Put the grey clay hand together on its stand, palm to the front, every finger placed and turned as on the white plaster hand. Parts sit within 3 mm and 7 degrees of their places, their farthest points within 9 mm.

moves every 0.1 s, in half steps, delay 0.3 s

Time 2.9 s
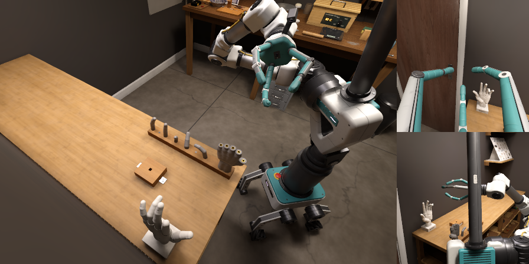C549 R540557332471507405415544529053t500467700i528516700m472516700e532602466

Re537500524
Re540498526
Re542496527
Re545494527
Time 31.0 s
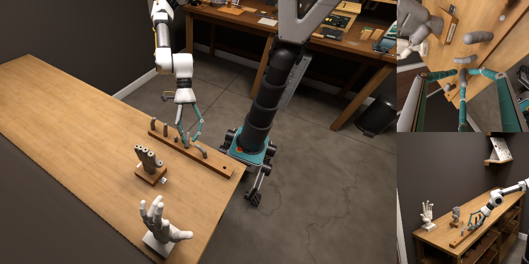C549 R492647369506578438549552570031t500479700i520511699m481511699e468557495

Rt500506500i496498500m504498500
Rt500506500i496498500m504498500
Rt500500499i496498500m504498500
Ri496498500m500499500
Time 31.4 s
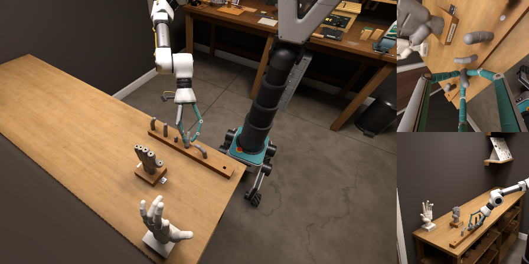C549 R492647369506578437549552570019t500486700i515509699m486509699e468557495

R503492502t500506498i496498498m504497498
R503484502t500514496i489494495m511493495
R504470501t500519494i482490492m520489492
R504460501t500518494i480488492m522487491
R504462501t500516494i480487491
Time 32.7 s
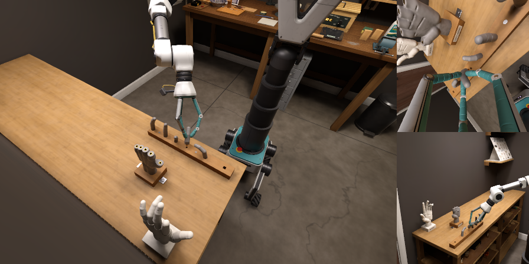C549 R492640369506578438549552570013t500491699i512507699m488509699e466553495

R500468483512526494500
R498458472516542492500
R496452458520556490500
R493450451521566491500
R491450444520572492500
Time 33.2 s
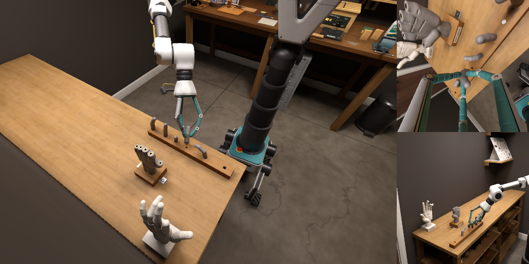C549 R492637367503580440557548567013t500491699i512508699m487508699e467557493

R489450443519574494500
R489452440515578496500
R487454439513578499500
R488458437508580503500e523524351
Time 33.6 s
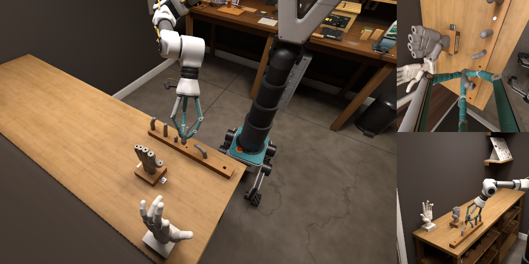C549 R489630360487587452581537546013t500491699i512508699m487508699e472573476

R488458437505580506500e506488354
R485462438500578510500t500514495e495460359
R485464438496576512500e495448366
R481470440494574515500e498442376
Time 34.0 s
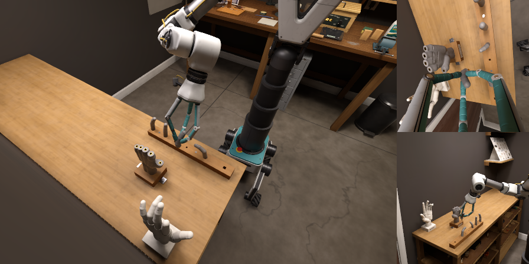C549 R486624351472590466593534513013t500491699i512508699m487508699e477580457

R480476442491570516500e505440386
R477488449491558516500e507448407
R477500459491544513500e509458433
R479510475494528508500e502472462
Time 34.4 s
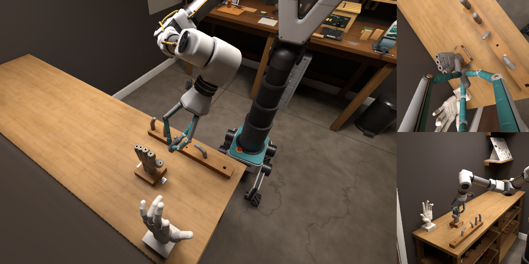C549 R482618342455587482587539471013t500490699i512508699m487508699e477573433

R480514486497514505500e497480483
R487514493e493486495
R492510497e492488501
R497506500e493492503
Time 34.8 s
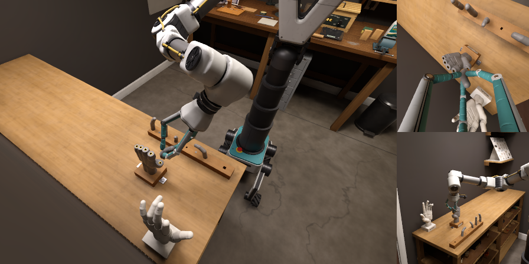C549 R477617334444583493571544445013t500490699i512508699m487508699e478565420

R500500500498500499500
R502498501
hold
hold
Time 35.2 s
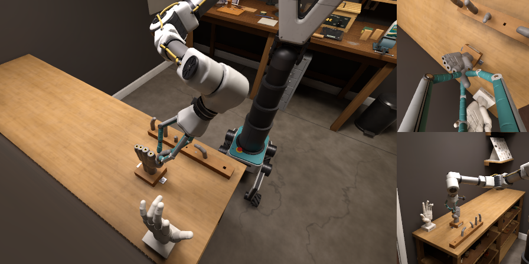C549 R475620333443582494570544443013t500490699i512508699m487508699e477563419

R503500500502500501500
R503504500502500504500e497490493
R501506498e496484492
R501506498i479490491e495482494
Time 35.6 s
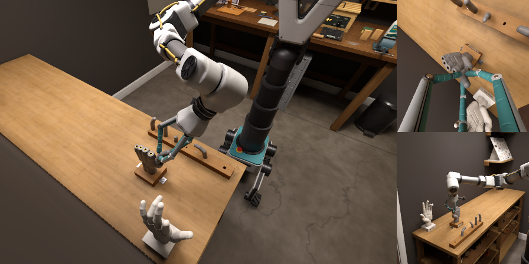C549 R475620333444582494570544443013t500490699i512508699m487508699e477563419

R502506501502498501500e493484495
R502506501e494486498
Re494492501
R502502501500500500500
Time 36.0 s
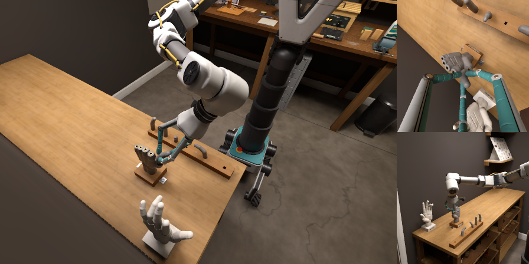C549 R474621333442581495569545444013t500490699i512508699m487508699e477560417

hold
hold
hold
R503504502e496496502
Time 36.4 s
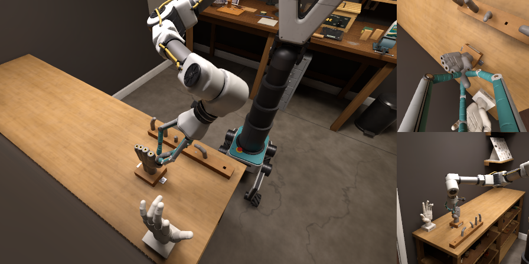C549 R475622333442581495569546444013t500490699i511508699m487508699e476559417

R502510504498500499500e492492504
R502514504497500498500e491490506
R502516504t499513496m522487490e491492509
R502516504e493492507
R503516502500498497500e492490504
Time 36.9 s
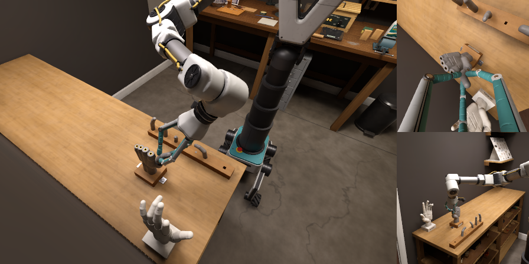C549 R475623333442581494569545444013t500490699i511508699m487508699e476558417

R503516502e493488503
R503516502e494490501
R503518502e497496500
R500520503t499515495i480492492m523488490
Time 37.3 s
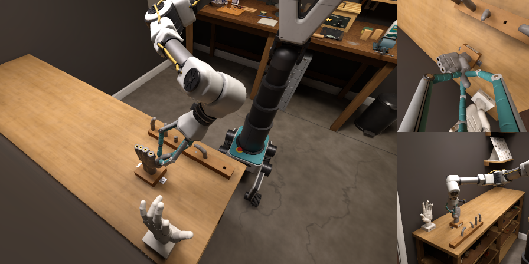C549 R475625333443582493570544444013t500490699i511507698m487508699e475556417

R500496500500500500500
R499494502t499516495i482494494
hold
Rt499515495i480492493
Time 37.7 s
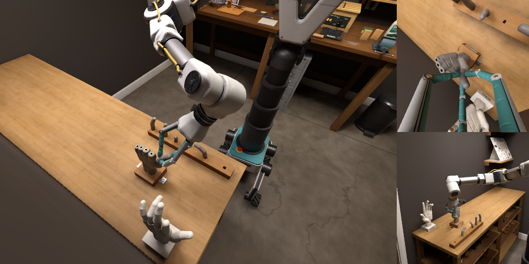C549 R475626333443582492570544444013t500489699i510506698m487507699e474555417

hold
hold
R503498502t500508498i489495496m513492495
Rt500501500i499500500m501499500
Rt500499500i501500500m499500500
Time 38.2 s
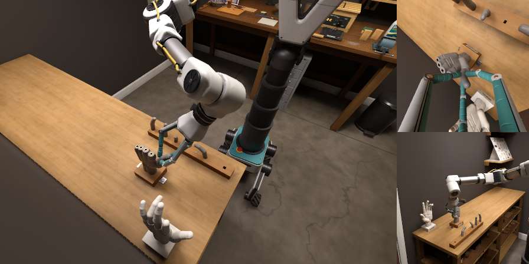C549 R475625333443582492570544444013t500490699i511507699m487509699e474554417

Rt500499500i501501500m499501500
Rt500498500i502501500m499501500
Rt500497500i502501500m499501500
Rt500490499i507503500m494503499
Ri505502501m494503500
Rt500494500i503501500m496501500
R504494501i501500500m501499500
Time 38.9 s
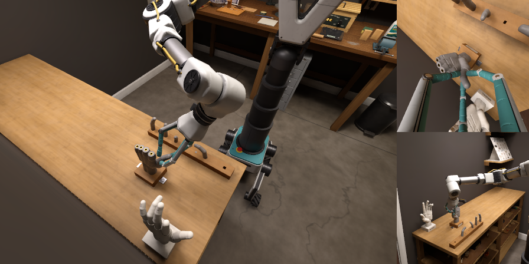C549 R475625334443582492570544444023t500484700i515509699m483511699e474554417

R510490500m502498500
R517480500e500488493
R532466500e499474484
R542456500506496499500e499466477
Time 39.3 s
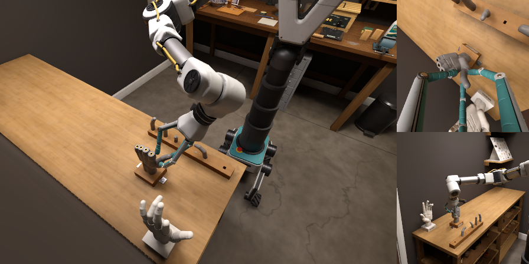C549 R475625334443582492570544444032t500478700i518511699m480512699e474554417

R544452504514486498500e496452475
R536456508524474497500e493448478
R525466513535460496500
R516480519543448494500
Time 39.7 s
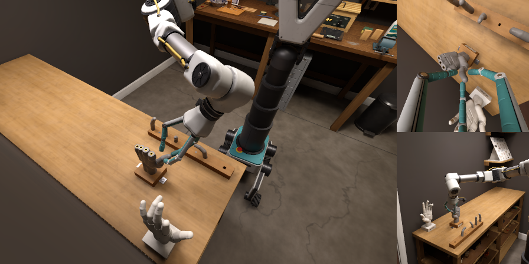C549 R481619334444582493572545447031t500478700i519511699m481511699e474549414

R510494524547440492500
R506502526549438490500
R503506530550436489500
R501508530550434489500
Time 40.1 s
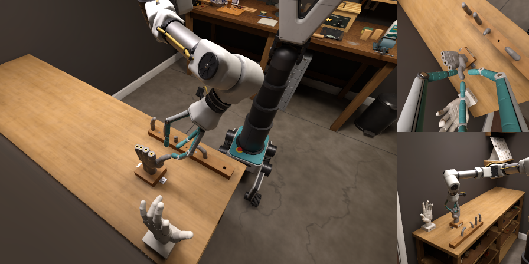C549 R484615337447585497584551480031t500478700i519511699m481511699e472542412

R501512530549432486500
R500516532548432485500
R500518532546432484500
R498518533544432483500
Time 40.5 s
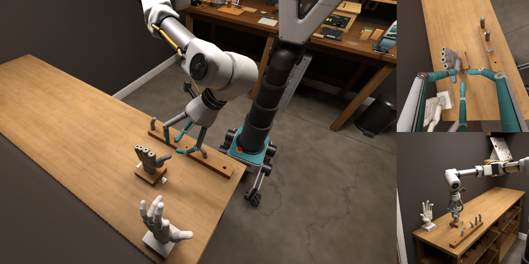C549 R484617342453588503585544528031t500478700i519511699m481511699e471539413

R498520533543432481500
R500520534543430481500
R498522533541430480500
R498524533540430479500
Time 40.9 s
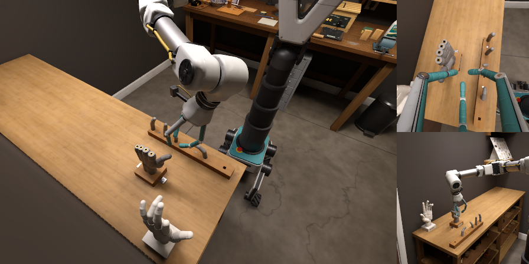C549 R484621347458591509572527564031t500478700i519511699m481511699e469538415

R497526535538432478500
R497526535536430477500
R497528535535430476500
R497528535534428473500
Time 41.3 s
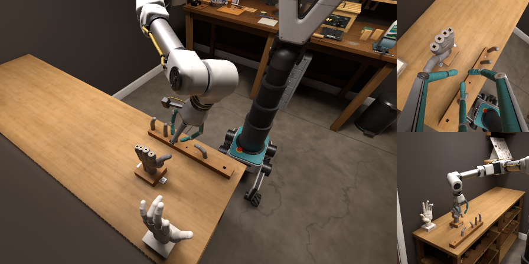C549 R484626354465592516536498593031t500478700i519511699m481511699e467537418

R496530537534428473500
R496532537534428470500
R496536537530434472500
R496542537526440474500
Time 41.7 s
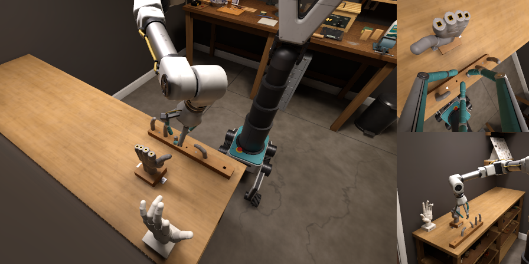C549 R483630359470593521499478597031t500478700i519511699m481511699e466538420

R493550537518456481500
R494556535512472487500
R495556531505486493500
R496550527
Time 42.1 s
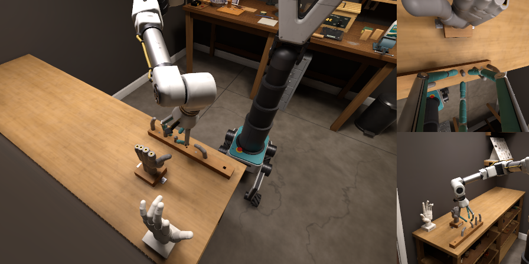C549 R482637366476593527459465584031t500478700i519511699m481511699e466539422

R499536519
R501522513500500500500
R501510506
hold
